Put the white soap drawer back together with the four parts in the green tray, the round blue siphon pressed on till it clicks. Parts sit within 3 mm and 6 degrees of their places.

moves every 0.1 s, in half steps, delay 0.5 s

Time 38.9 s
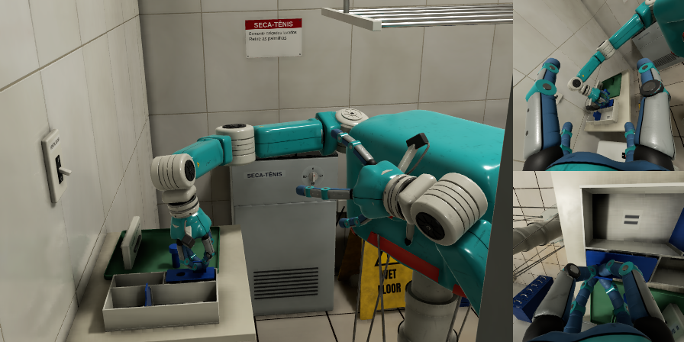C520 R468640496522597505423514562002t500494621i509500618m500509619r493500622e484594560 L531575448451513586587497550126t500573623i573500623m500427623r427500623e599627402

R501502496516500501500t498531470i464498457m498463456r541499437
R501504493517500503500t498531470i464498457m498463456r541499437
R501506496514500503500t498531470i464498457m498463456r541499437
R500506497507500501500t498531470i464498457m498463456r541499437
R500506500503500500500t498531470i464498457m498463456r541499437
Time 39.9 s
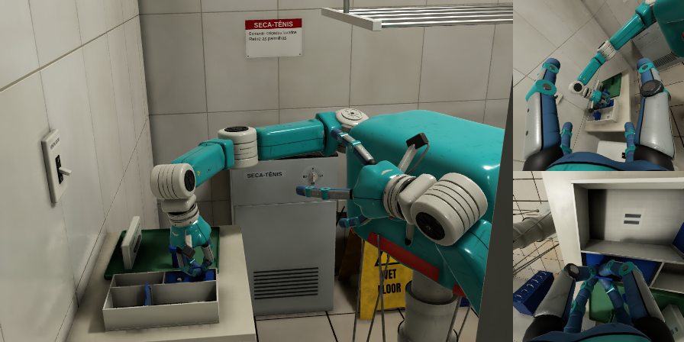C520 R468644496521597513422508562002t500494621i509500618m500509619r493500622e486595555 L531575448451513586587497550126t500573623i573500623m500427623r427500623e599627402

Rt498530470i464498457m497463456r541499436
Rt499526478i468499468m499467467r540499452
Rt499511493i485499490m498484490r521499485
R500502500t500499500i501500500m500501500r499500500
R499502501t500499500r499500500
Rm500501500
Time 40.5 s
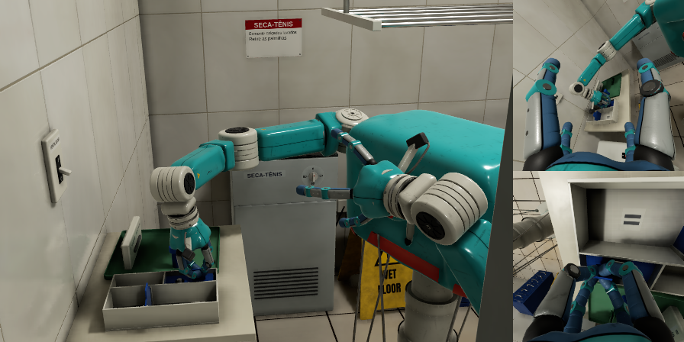C520 R468645496521597513422508562002t500494621i509500618m500510619r493500622e486595555 L531575448451513586587497550126t500573623i573500623m500427623r427500623e599627402

R500500500i501500500
R499500499t500500499i502500500m500501500r500500499
hold
R500498500t500500499
R500478500i499500500m500500499
R497456503i497500500r502500499
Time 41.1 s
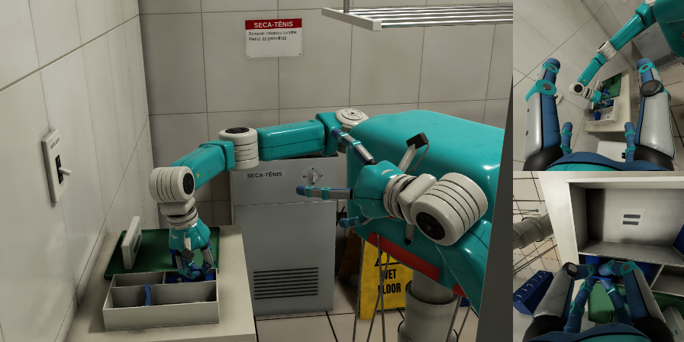C520 R467645496521597513422508562007t500491621i510500618m500511620r490500623e486595555 L531575448451513586587497550126t500573623i573500623m500427623r427500623e599627402

R486442526497510506500i496500500e486460531
R474444555496520510500t500501499e472460568
R460460578494526514500e468476595
R454484587493530516500t500497500i501500500m500503501r499500499e473492605
R453496588493532516500t500484501i515500502m500516502r484500499e480494603
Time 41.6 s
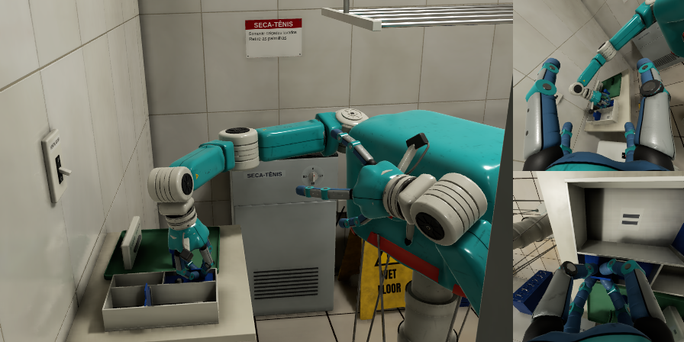C520 R467644496521597513422508562009t500490621i511500618m500513620r489500623e486595554 L531575448451513586587497550126t500573623i573500623m500427623r427500623e599627402

R454498587493530516500t500477501i522500503m500523503r478500499
R463498570493524513500t500483502m500517503r482500501
R475496548494518509500t500493501i510500502m500506502r491500501
R488496524t500500501m500499501r498500501
hold
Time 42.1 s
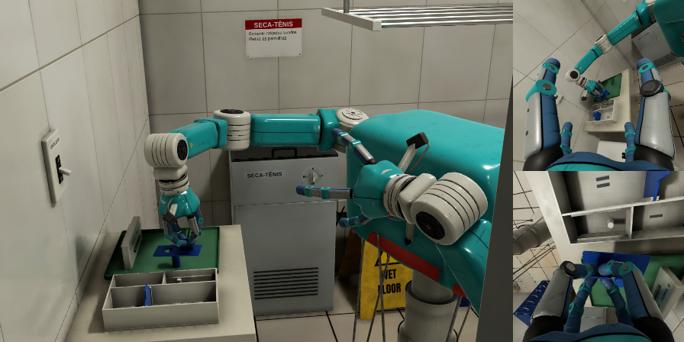C520 R458633511513599507434503575011t500489621i509500619m500514619r489500622e480587573 L531575448451513586587497550126t500573623i573500623m500427623r427500623e599627402

R501498501m500498500
hold
hold
hold
R501498507496504499500
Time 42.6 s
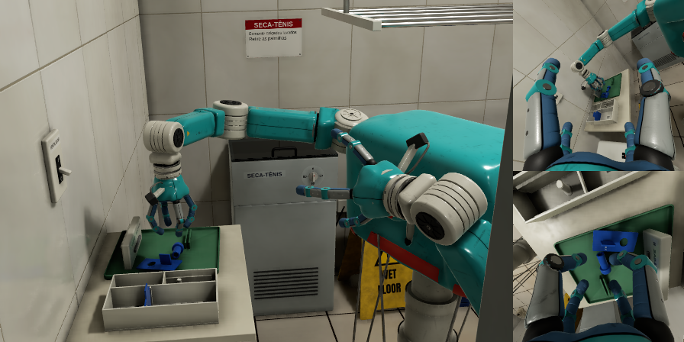C520 R449633526503600500450501587049t500470623i529500623m500532623r469500623e479586590 L531575448451513586587497550126t500573623i573500623m500427623r427500623e599627402

R500498517489510497500
R500500528480516495500
R500500534474518492500
R499500535473520490500
R499500535473520490500
